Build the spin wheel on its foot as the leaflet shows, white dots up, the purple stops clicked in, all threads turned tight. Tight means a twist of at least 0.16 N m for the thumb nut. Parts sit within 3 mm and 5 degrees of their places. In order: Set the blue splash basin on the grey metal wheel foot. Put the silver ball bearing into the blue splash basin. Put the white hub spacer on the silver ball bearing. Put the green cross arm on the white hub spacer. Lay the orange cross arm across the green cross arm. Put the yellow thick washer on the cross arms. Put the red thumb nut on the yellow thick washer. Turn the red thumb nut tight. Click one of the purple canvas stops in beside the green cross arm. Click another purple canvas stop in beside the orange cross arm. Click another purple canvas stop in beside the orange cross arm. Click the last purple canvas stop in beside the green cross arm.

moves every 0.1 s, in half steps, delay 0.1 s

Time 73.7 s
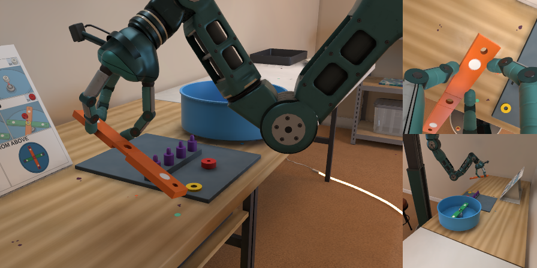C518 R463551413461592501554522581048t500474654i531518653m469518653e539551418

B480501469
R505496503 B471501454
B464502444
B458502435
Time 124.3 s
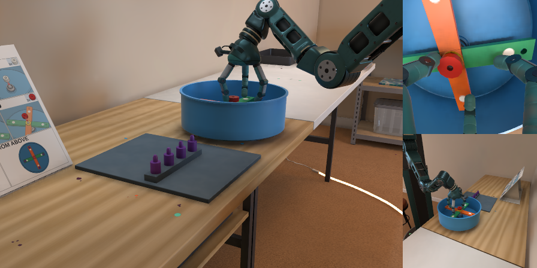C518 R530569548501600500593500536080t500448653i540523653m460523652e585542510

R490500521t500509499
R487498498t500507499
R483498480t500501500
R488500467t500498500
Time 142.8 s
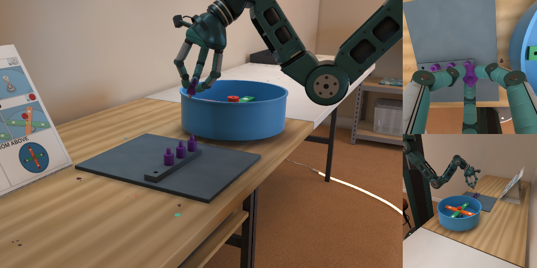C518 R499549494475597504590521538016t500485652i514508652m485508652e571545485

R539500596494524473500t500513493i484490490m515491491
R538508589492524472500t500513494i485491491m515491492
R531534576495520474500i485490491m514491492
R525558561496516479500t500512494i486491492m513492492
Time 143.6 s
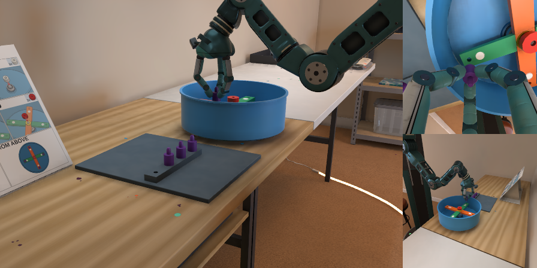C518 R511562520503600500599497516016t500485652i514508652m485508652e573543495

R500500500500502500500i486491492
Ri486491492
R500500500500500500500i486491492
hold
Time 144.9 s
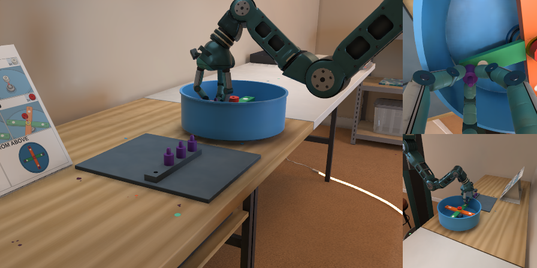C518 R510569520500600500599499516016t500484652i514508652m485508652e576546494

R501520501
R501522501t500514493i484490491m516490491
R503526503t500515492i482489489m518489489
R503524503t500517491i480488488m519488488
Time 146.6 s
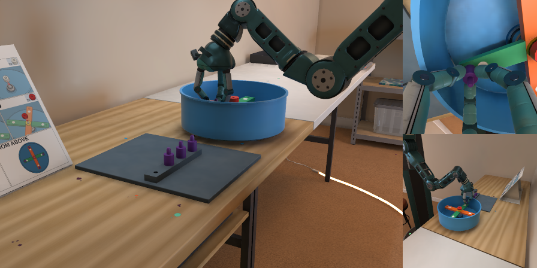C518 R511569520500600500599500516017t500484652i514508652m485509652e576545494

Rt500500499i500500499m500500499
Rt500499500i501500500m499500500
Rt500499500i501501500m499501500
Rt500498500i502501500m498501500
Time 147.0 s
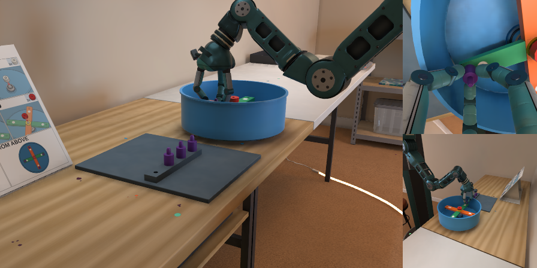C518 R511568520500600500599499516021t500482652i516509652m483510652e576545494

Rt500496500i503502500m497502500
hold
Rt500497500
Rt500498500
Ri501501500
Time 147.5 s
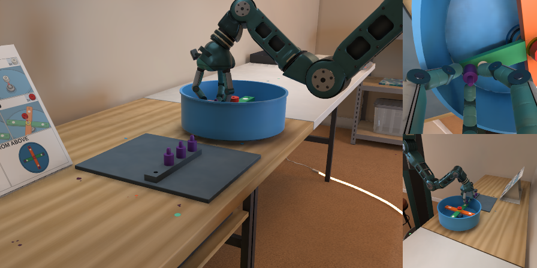C518 R510568520500600501599500516029t500477652i519511652m480511652e576545494

hold
R500494500m499500501
R499472499
R496446493500498503500
R488432467503492511500
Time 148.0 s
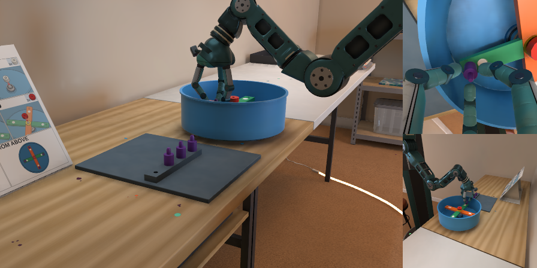C518 R510563520500600501599500517030t500477652i520512652m480512653e574544495

R477428439505486520500
R468438417509480524500
R464454407509476524500
R461484401507474519500
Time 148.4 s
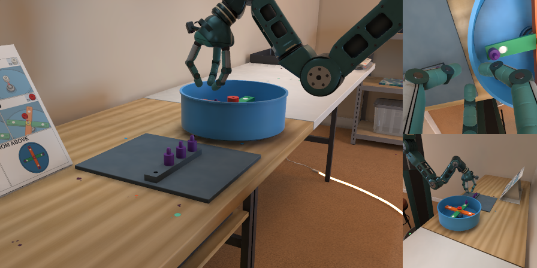C518 R504550504483598505594515530030t500477652i520512652m480512653e571544488

R460510403504476513500
R460536406501476504500
R461552410500478497500
R462560411500478489500
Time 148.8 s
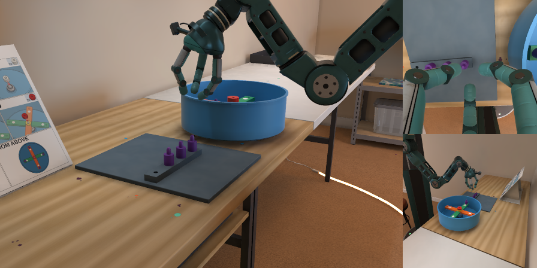C518 R495556484478598504587517547030t500477652i520512652m480512653e571546478

R461560413499480482500
R461558413498480477500
R462556417498480477500
R470544434498484480500
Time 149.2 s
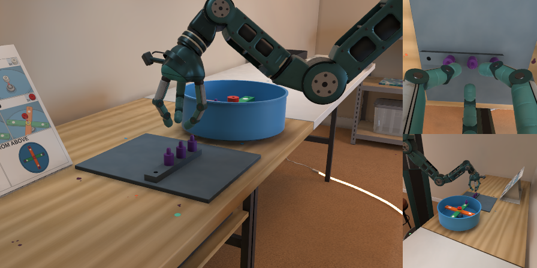C518 R487568466494600501581504559030t500477652i520512652m480512653e564542471

R480530453498490486500
R491514476499496493500
R497504491499498499500
hold
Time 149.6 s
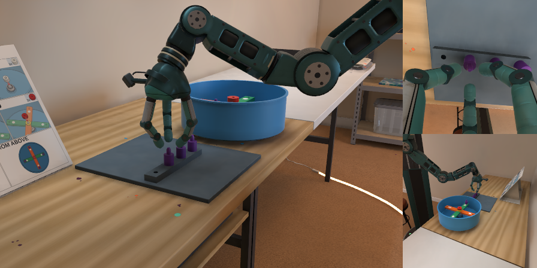C518 R485573459501600500578499563030t500477652i520512652m480512653e560538468

hold
R500500503
hold
hold
R499500501
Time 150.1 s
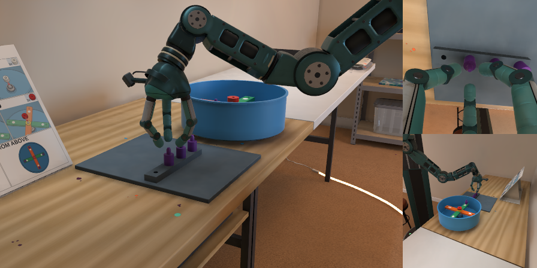C518 R485573459501600500578500563030t500477652i520512652m480512653e560538468

hold
hold
hold
R500520500
R500538500
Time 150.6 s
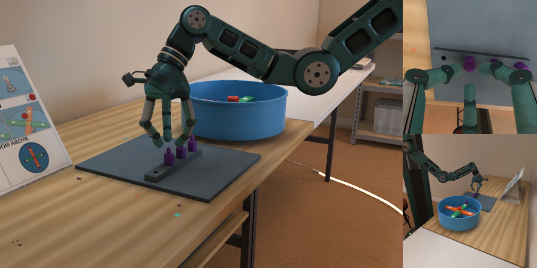C518 R484573459500600500578500563030t500477652i520512652m480512653e560538468

R503542500
R503532500
R500518500
R500506500
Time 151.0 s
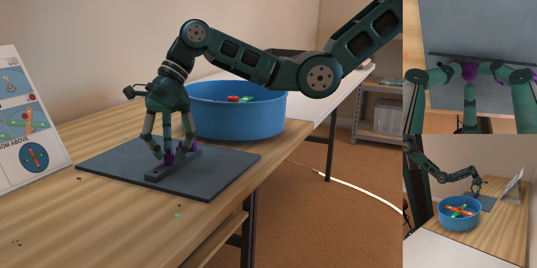C518 R485581459501600500578499563030t500477652i520512652m480512653e562540468

hold
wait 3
R500498497
hold
hold
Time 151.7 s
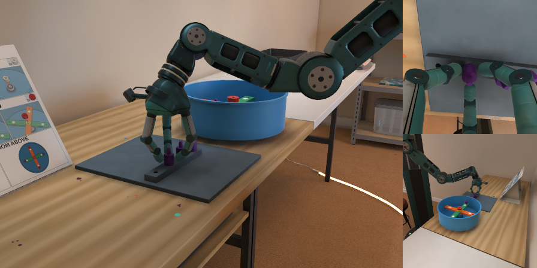C518 R485581459501600500578500563030t500477652i520512652m480512653e562540468

hold
Rt500505500i496498500m505497500
hold
Rt500505500i496498500m505497500
Rt500505500i496497500m505497500
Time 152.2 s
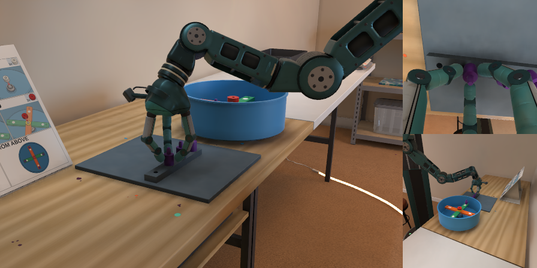C518 R484581459501600500578500563022t500481652i517510653m483510653e562540468

Rt500505500i496497500m505497500
Rt500503499i496498498m505497498
Rt500509495i488493493m513493492
Rt500515491i480489487m520488486
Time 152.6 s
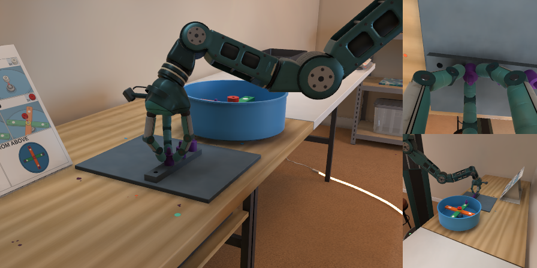C518 R484581459501600500578500563019t500483653i516509653m485508654e562540468

Rt500517490i479488486m522488485
Rt500516491m521488486
hold
Ri480488488
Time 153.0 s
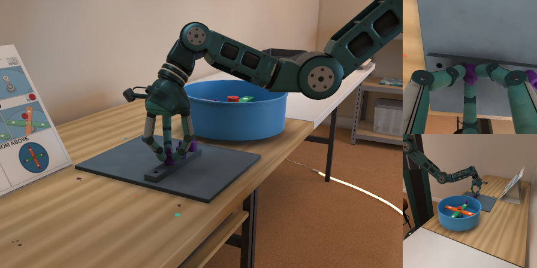C518 R485581459501600500578500563016t500484652i515509652m486508652e562540468

hold
R503486503
R506462506500502503500
R515440519501506510500
R536428540502514520500
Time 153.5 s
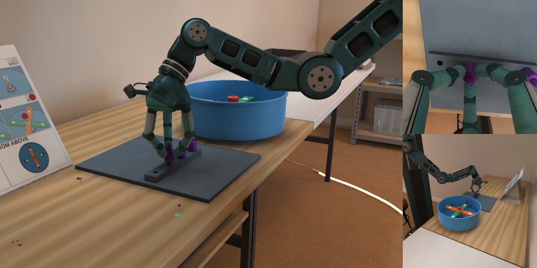C518 R485576460499600500578501562016t500484652i515509652m486508652e563541469

R555422558502520526500
R562422565502524528500
R562426565501524527500
R562430568499524525500
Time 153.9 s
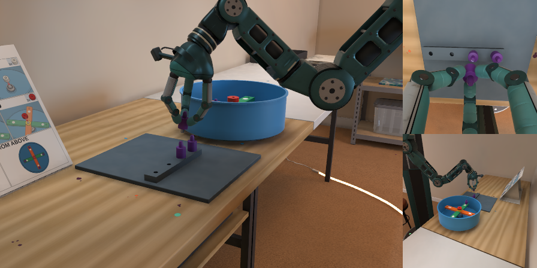C518 R496559472479598503585516550016t500484652i515509652m486508652e574549473

R563438572498526521500
R568446577497530517500
R570458579497532511500
R573470582497534503500
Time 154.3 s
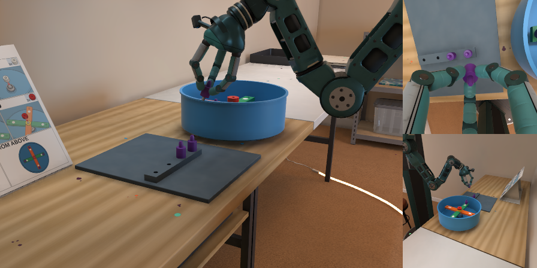C518 R509547487465594507589531532016t500484652i515509652m486508652e581553479

R573488585494536497500
R569506584490536490500
R565520579489534486500
R562530576488534481500
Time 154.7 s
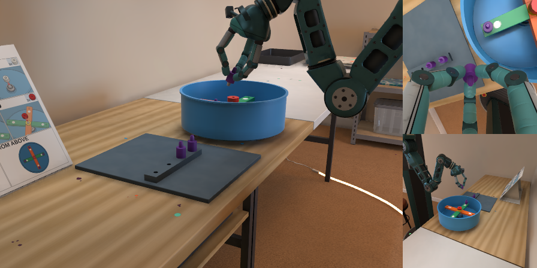C518 R524545504470595510595529507016t500484652i515509652m486508652e586554486

R559538571486534480500
R556544568488532478500
R552546563488530478500
R551548562489530477500
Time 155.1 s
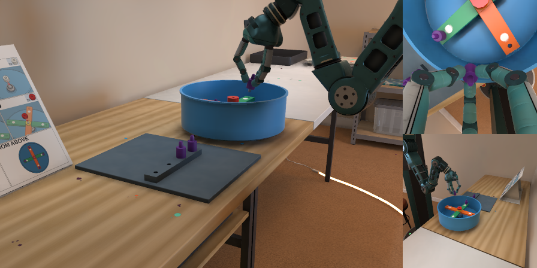C518 R537554519486599506597515482016t500484652i515509652m486508652e591555491

R543544553491526479500
R534536542493520484500
R522522526496512490500
hold
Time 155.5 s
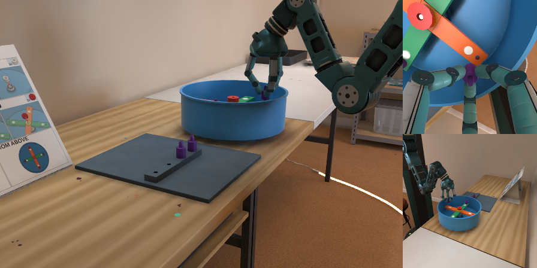C518 R546562529499600500594501465016t500484652i515509652m486508652e594555494

hold
R499498499503500500500
R500500500
hold
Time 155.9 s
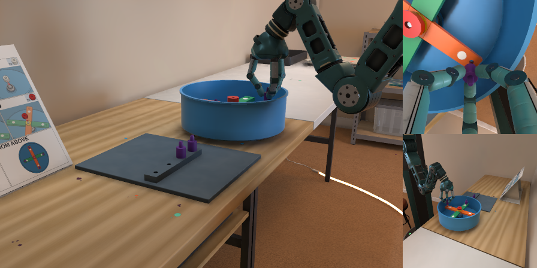C518 R546562530500600500593500464016t500484652i515509652m486508652e593555493

R501504501
R501508501
R503512500
R503514500
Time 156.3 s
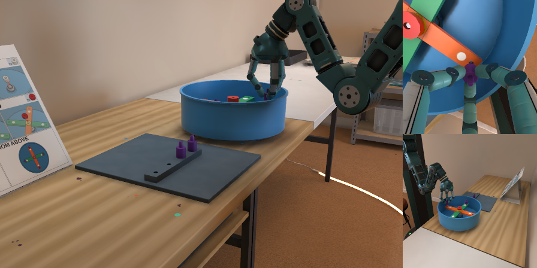C518 R546564530500600500593500464016t500484652i515509652m486508652e594555493

R501516501
R501518501
R500520500
R500520500
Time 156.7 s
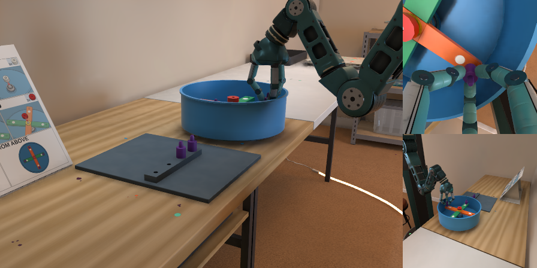C518 R547567530501600500593500464016t500484652i515509652m486508652e596557491

R499518501
R500520500
R500520500
R499524501
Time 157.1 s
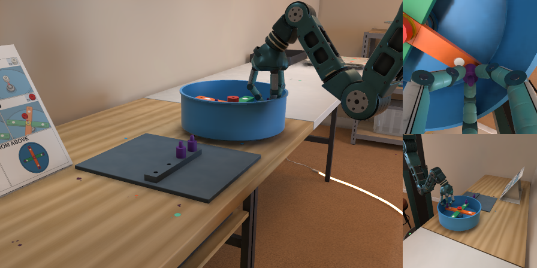C518 R547571530500600501593500464016t500485651i515509652m486508652e598558489

R499524501
hold
hold
hold
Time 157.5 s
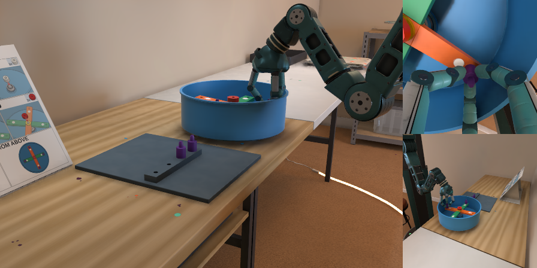C518 R547571530499600501593501464016t500485651i515509651m486508652e598558489

R497510500
R499498501
R499490501
R500484500
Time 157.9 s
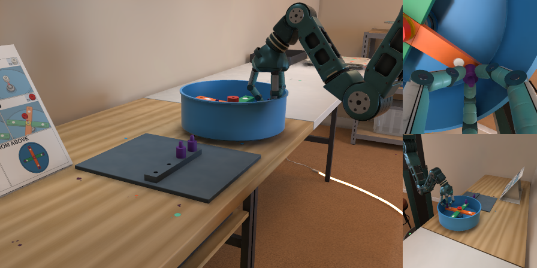C518 R547570530500600501593500464016t500485651i515509652m486508652e597557490

R500486497
hold
R500498500
hold
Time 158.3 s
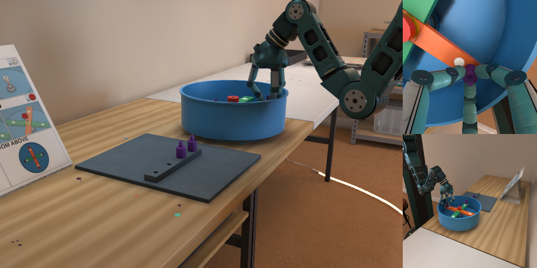C518 R547568530501600500593500464016t500484651i515509652m486508652e597557491

Rt500512494i485491491m516491491
Rt500504498i494497497m506497497
R500498500t500499500i501500500m499500500
Rt500499500
Rt500498500i501501500m499501500
Rt500498500i502501500m498501500
Rt500497500i503502500m497502500
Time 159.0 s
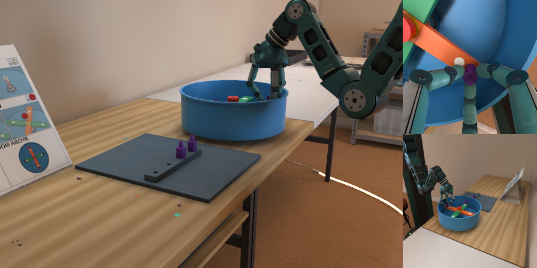C518 R547568530501600500593500464021t500481652i517510652m484509652e597557491

Rt500498500
Rt500498500m498501500
Rt500498500m498501500
hold
hold
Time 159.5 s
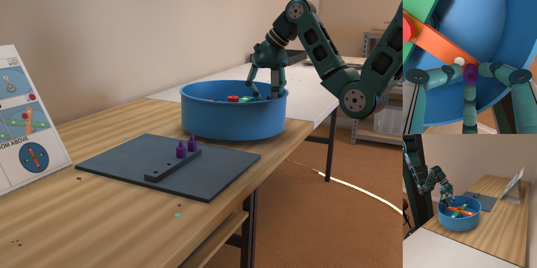C518 R547568530500600500593500464029t500478652i520511652m481511652e597557491

R500496500
R500472497
R497448491500498503500
R491442464504488510500
R484450437508478517500
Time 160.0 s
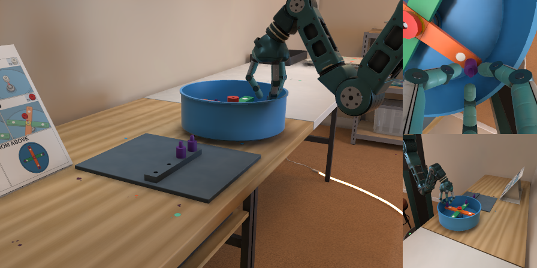C518 R546561529499600501594502466029t500477652i520511652m480511652e593555493

R482462418511474520500
R479470412511472520500
R474478412511470520500
R469482413512468519500
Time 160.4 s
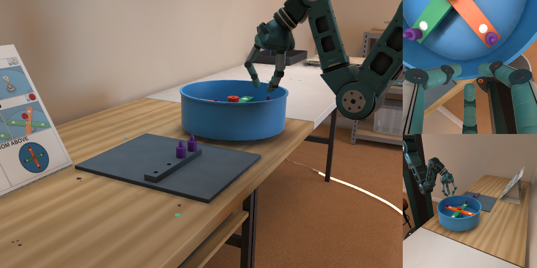C518 R542553512483598508597518485029t500477652i520511652m480511652e594558485

R460490411510468516500
R448498411507466513500
R435510415504466507500
R424522423503468500500
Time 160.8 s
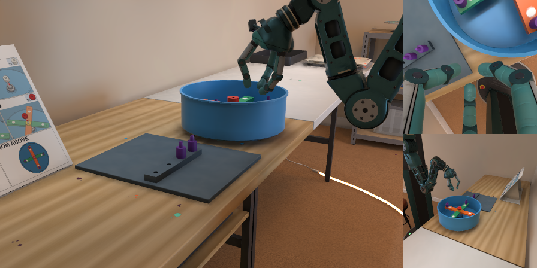C518 R532551493471595509595528510029t500477652i520511652m480511652e594559477

R415532434500474492500
R409540446498478486500
R406548454498480480500
R406552460498482477500
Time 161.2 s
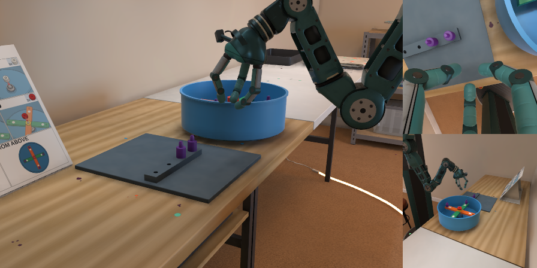C518 R514559480477597504594521528029t500477652i520511652m480511652e584555473

R405554464496484476500
R407552470496486476500
R426542477496490479500
R448530486497494486500
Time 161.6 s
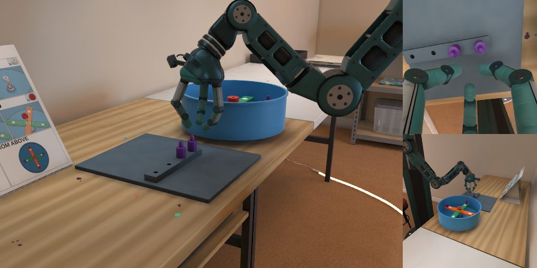C518 R495570472496600501592504539029t500477652i520511652m480511652e569546472

R473516495499496493500
hold
hold
hold
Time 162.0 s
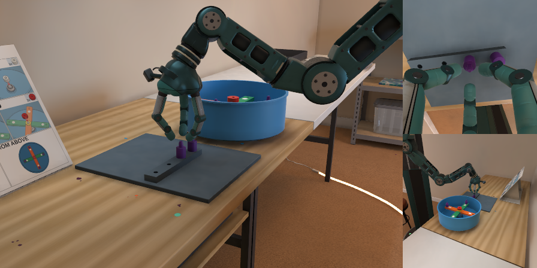C518 R491573470501600500591499541029t500477652i520511652m480511652e566543472

hold
R500500500
R500510500
R499530499
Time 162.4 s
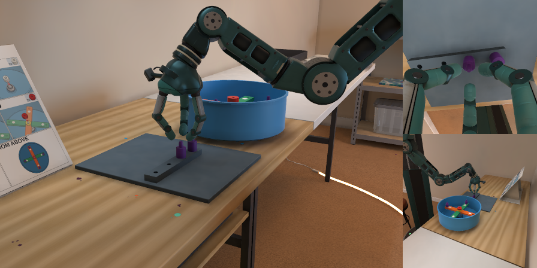C518 R491573470501600500591499541029t500477652i520511652m480511652e566543472

R499540499
R500536500
R500524500
R500512500
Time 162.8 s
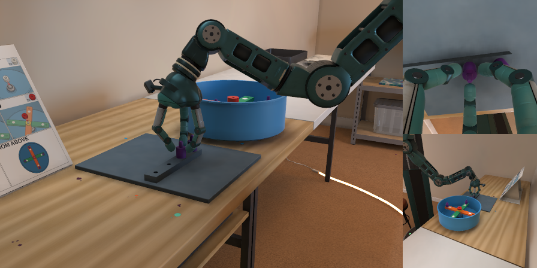C518 R490581470501600500591499541029t500477652i520511652m480511652e568545471

hold
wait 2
Rt500504500i496498500m504498500
hold
Ri496498500m504498500
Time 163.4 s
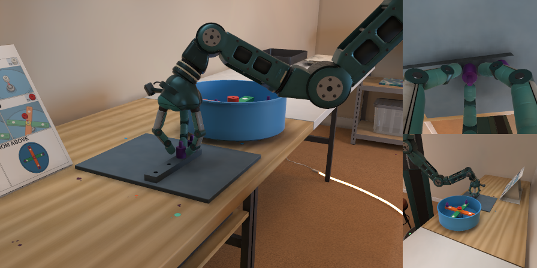C518 R490581470501600500591499541026t500479652i518511652m482511652e568545471

Rt500504500i496498500m504498500
Ri496498500m504498500
Rt500499500i499500500m502499500
Rt500505498i492495496m508495496
Rt500512494i484491490m516491490
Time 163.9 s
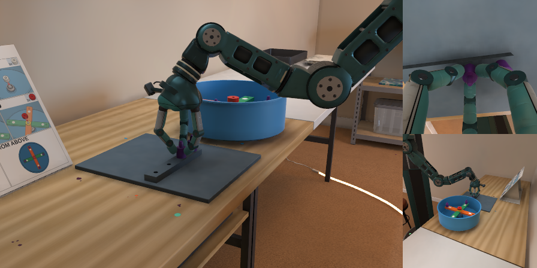C518 R490581470501600500591499541020t500481652i516509653m485509653e568545471

Rt500517491i479488486m521488486
Rt500516492
hold
hold
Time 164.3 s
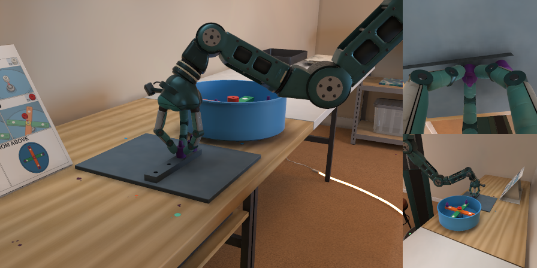C518 R490581470501600500591499541016t500483651i514508652m486508652e568545471

R500476503
R500452511501502504500
R503434535502502514500
R511432561505502520500
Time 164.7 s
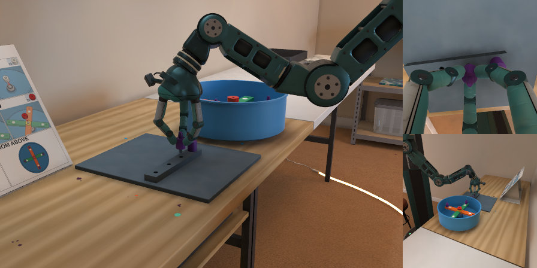C518 R490573473496600501592503540016t500483651i514508652m486508652e568545473

R514430575507504524500
R512428580506504527500
R511434584507504524500
R512442588507504521500
